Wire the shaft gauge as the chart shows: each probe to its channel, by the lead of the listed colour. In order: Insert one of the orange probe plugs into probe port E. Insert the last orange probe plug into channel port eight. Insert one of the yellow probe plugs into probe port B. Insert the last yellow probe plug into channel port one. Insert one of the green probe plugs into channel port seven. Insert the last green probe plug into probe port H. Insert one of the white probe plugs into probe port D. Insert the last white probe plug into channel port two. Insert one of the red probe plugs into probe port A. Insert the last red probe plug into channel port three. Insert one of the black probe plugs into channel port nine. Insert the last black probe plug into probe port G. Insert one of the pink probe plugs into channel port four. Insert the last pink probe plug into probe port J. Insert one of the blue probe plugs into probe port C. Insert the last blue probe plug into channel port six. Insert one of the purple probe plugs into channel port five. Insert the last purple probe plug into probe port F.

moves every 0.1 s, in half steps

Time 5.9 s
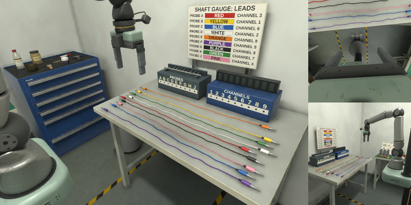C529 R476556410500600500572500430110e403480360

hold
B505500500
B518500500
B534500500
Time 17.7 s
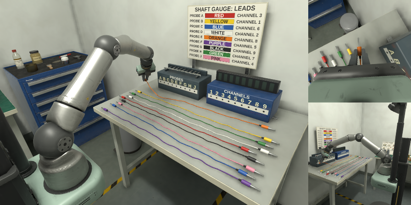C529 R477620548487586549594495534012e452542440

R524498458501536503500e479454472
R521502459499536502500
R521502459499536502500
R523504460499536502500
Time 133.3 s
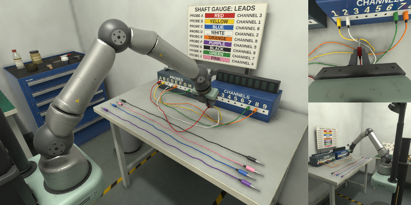C529 R562624456535587536571500430012e469527405

R543502545
R542506544
R533514535
R525520525
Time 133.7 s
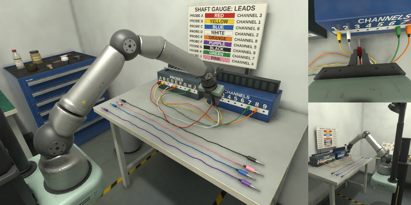C529 R570625466535587535572500430012e475535412

R518520517
R514516515
R514508515
R516504516
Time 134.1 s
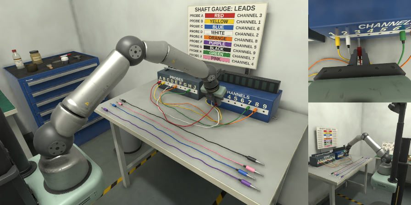C529 R574629469535587536572500430012e478541414

R518500517
R517500519
R519502520
R516500516
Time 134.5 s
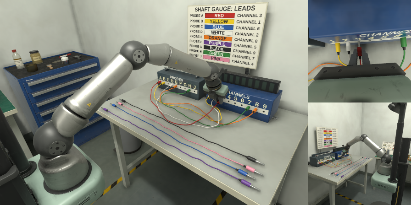C529 R577629473535587535572500430013e480545417

R518500517
R519500520
R520500521
R520500521
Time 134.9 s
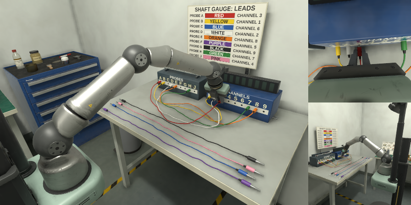C529 R579629475534588534572500430013e482549418

R518500517
R515500513
R509500508
R506500506
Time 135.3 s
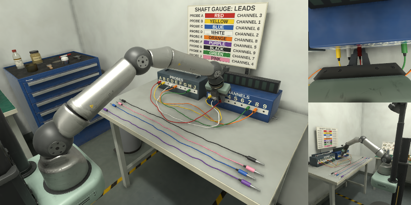C529 R580629476533588535572500430012e482550419

R502500501e495492502
R497500496e493488501
hold
hold
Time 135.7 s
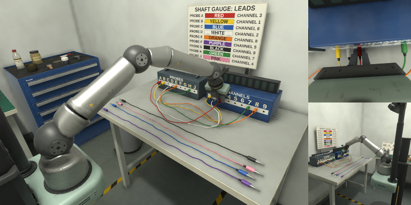C529 R580629476535587535572500430012e481549419

R497500496502500501510
hold
hold
hold
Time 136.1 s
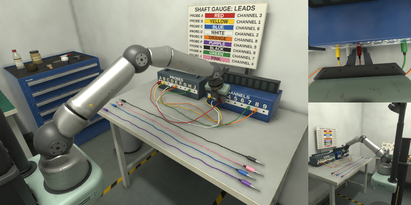C529 R580629475535587536572500430022e481549418

R500498500
R497492498
R494482494
R489464487
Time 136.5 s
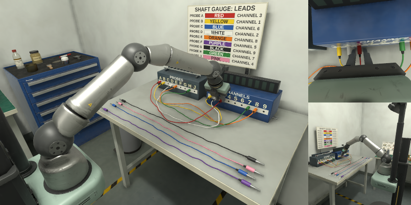C529 R579626474535587536572500430022e481547418

R485450478500504500500
R485448457500516500500
R489456439500526500500
R496474429500532500500
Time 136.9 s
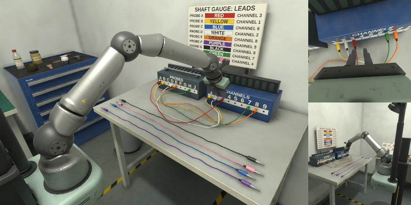C529 R576616466539586532563500423022e474537415

R502492432500534500500
R503502433497536501500
R504502431497536501500
R505502434500534500500
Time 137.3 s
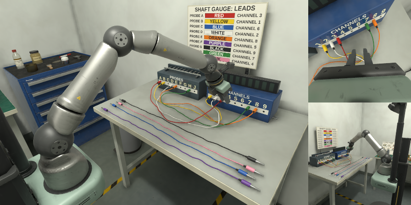C529 R577616449546587519538500407022e469532415

R505504434500534500500
R503504433500536500500
R503502433500536500500
R506502432500536500500
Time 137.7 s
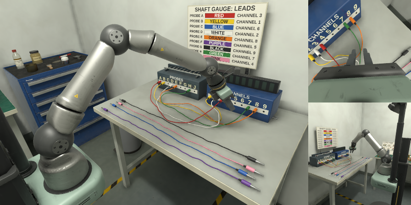C529 R578616434550586506511501401022e466531417

R505502434497534501500
R503502433497534501500
R503504433500536500500
R505504434500536500500
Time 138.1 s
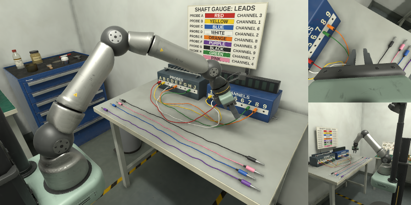C529 R579617421550587494488500401022e465532420

R505502434500534500500e504518521
R503502433500534500500e507520520
R503502433500536500500e511520513
R503504433500536500500
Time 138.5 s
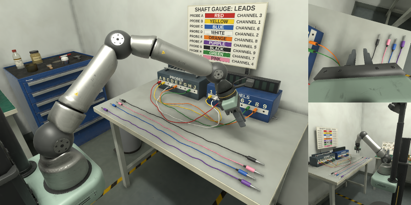C529 R580617404546587480459501409022e467536423

R505502434498534499500
R506504432497534501500
R504506431499534502500
R503520433500530500500
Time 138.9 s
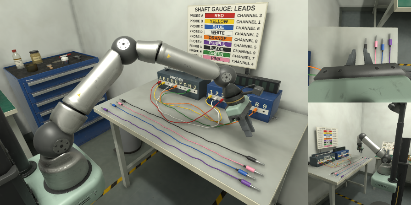C529 R580618391539587469439500421022e472542424

R503534442500522500500
R504542461500514500500
R501542482
R498532495
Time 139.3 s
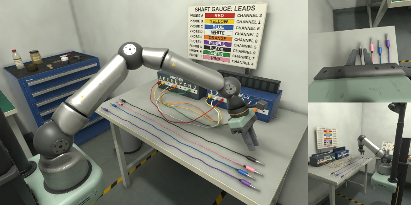C529 R581627382536587465430500428022e477547423

R499520497
R500510500
hold
hold
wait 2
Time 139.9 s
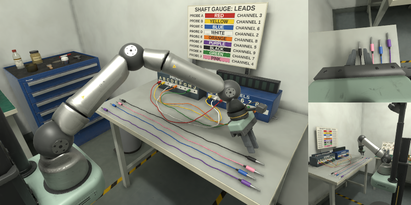C529 R581629382536587465430500428022e477548423

R500506500498500499500
R499516502497500496500
R499526502494500494500
R500534500491500492500
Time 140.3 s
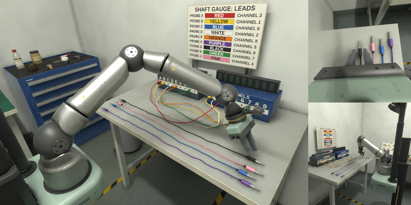C529 R581633382538584462430500428022e477550426

R500536500492500493500
R500534500496500495500
R500524500
R500516500
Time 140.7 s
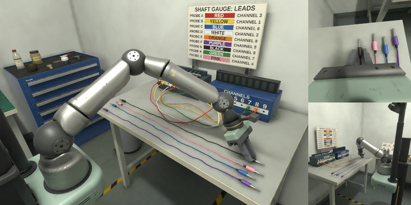C529 R581639382541582460430500428022e477555429

hold
hold
R500500500500500500478
hold
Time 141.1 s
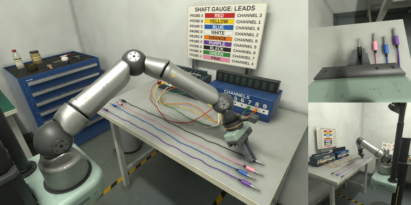C529 R581640382541582460430500428013e478555429

hold
hold
R500498500
R500490500
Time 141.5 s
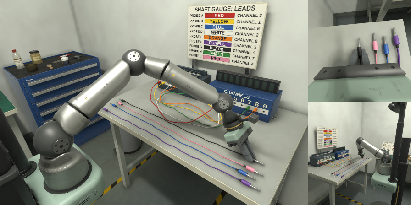C529 R581640382541582460430500428012e478555429

R500480500
R500466500500494500500
R500456500497486501500
R499456502495476502500
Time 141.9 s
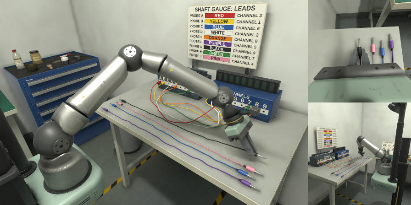C529 R581632382544582462436498423012e476550427

R502462505495468502500
R504466509495466502500
R505468512495466502500
R505474516495466502500
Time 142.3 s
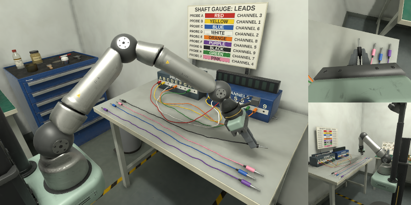C529 R581625384551581471458494410012e472539421

R506476517495466502500
R510480524494466503500
R509486528494466503500
R510490531495466502500
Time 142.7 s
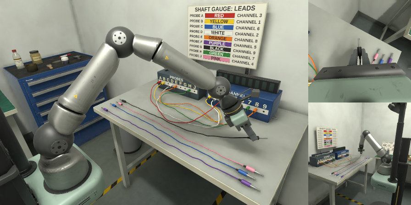C529 R583621390556581481483489402012e471532413

R509494528495464502500
R510498531496464503500
R510500531495466502500
R510500531495466502500
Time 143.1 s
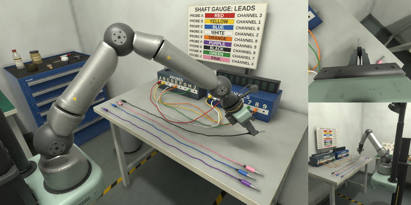C529 R585621397558581493510484402012e472529405

R510502531495466502500
R511502529495464502500
R509504533495464502500
R510504531495466502500
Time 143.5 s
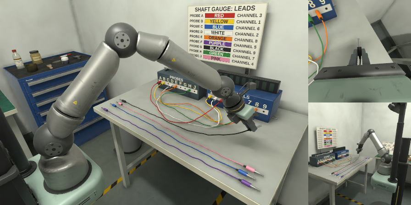C529 R588621403558581505536480409012e475528396

R510504531494466503500
R510504531494466503500
R510502531496466503500e519512474
R509502528496468503500
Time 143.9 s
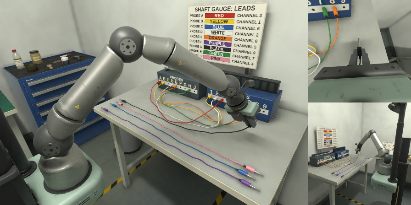C529 R590622410553583516558477422012e479530390

R509504528495472502500
R512504532497478501500
R514504533498486499500
R513504526500492500500
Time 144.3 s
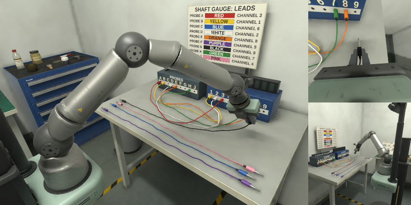C529 R593623417550584521569476432012e483534388

R508502518
R505502507500500500500
hold
hold
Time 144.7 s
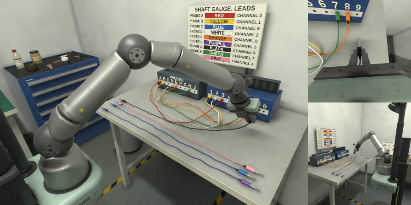C529 R594623418550584521569476432012e484535389

hold
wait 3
R508500507
R516500516
R527502529501498498500
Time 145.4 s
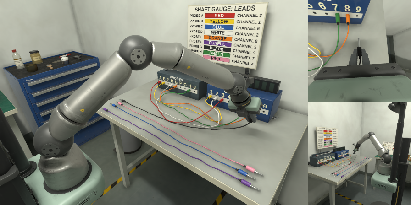C529 R595623420550584522570476432012e485537390

R538500538503498495500
R544504543505498496500
R544506543505498496500
R537514532505500496500
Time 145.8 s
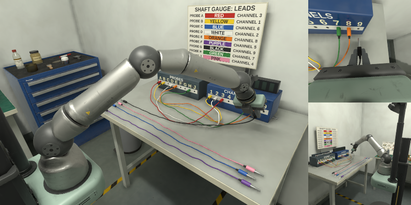C529 R604624429552582525570476433012e491546394

R528520520
R520520514
R516516512501498498500
R517508514
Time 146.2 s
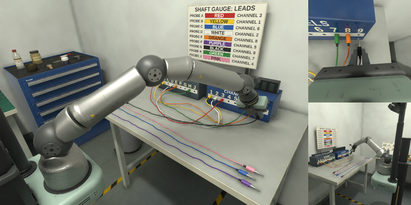C529 R609628433553581526570476433012e495554396

R519504515
R517502519
R517500519
R519502520
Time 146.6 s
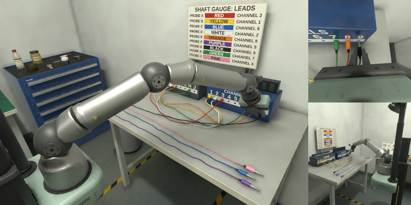C529 R613629436553581526570476433013e497560398

R517498519
R520500521
R517502519
R522502522
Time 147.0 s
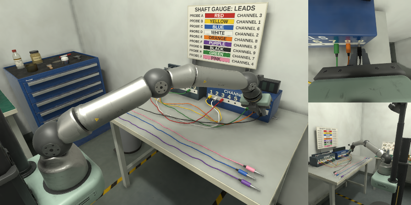C529 R615628438551582525570476433013e499566400

R520502521
R517502519
R514502515
R508502509502500497500
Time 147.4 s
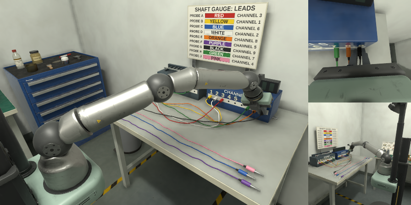C529 R617628440552582525570476433012e500571401

R504502505
R500502500
R497502498
R497502498
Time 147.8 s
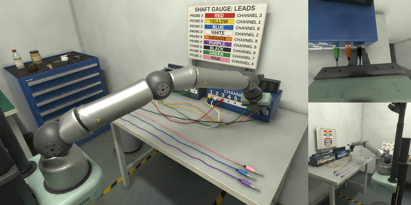C529 R617628440553581525570475432012e499567400

hold
hold
R497502498500500500510
hold
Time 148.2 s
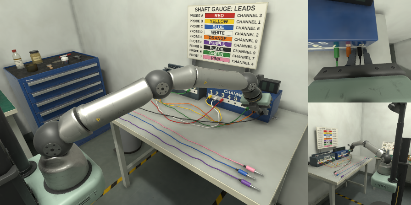C529 R617629440553581525569475432021e499567400

hold
hold
R497496498
R493486496
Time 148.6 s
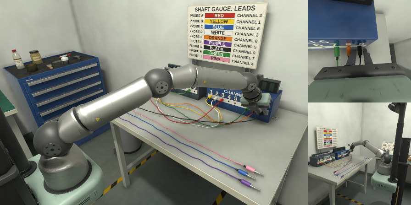C529 R616628440553581526569475432022e499566400

R486470497
R475452495500498500500
R454446500499496502500
R430454511501492503500
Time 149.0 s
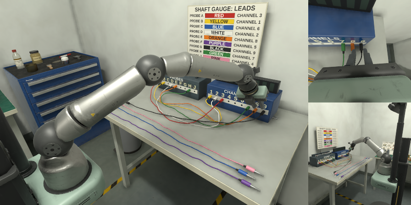C529 R608618439553581527571476434022e494553399

R411470528500486504500
R403488537498480503500
R401500545497474505500
R401502545499470506500
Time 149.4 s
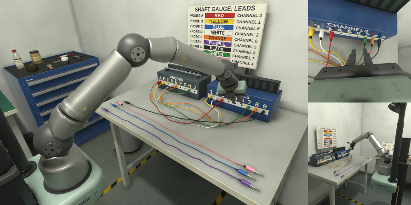C529 R587616448545582534582477447022e483536397

R399502544499470506500
R398502546498470508500
R400502547498468508500
R401502545499468506500
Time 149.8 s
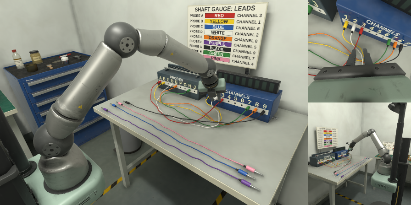C529 R564616458532585542593480468022e475527393

R399502544499470506500
R399502544499470506500
R401502545499468506500
R401502545499468506500
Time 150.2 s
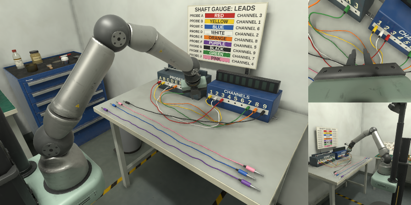C529 R542616468519586547598484491022e470522391

R400502547499470506500e478486506
R399502544499470506500e478488511
R398500546499468506500
R402502544498470508500
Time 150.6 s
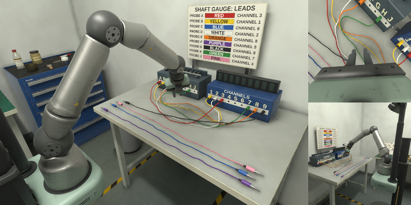C529 R522617477505587549599487511022e465519392

R401502545499470506500
R398502546499468506500
R399502544499470506500
R401502545497470505500
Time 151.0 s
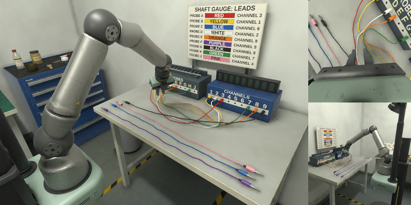C529 R500617487490587548594492534022e462518395

R402500544497470505500
R401502545499470506500
R401502545499470506500
R402502544499470506500
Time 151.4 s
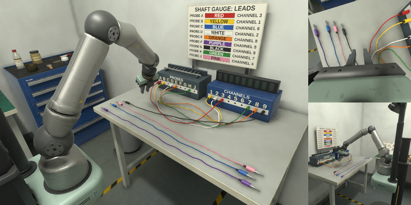C529 R476617498475587541582497557022e461519401

R402502544499472506500
R402502544500476504500
R408508540501482503500
R423522535499488502500
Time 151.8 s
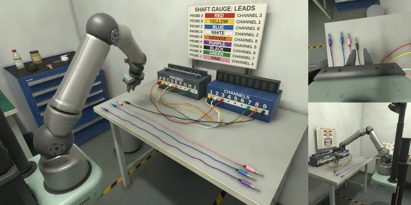C529 R455619507466587536572499570022e459521409

R444538526499492502500
R469546515
R488540505
R497528501
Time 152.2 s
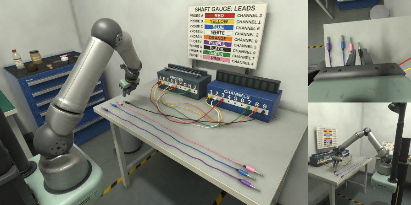C529 R449628510464587535570500571022e460526415

R500516500
hold
hold
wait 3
R500506500
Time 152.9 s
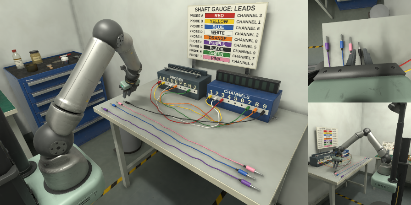C529 R449629510465587535570500571022e461526416

R501516498500498500500
R501528498500496500500
R501534498500494500500
R503536499
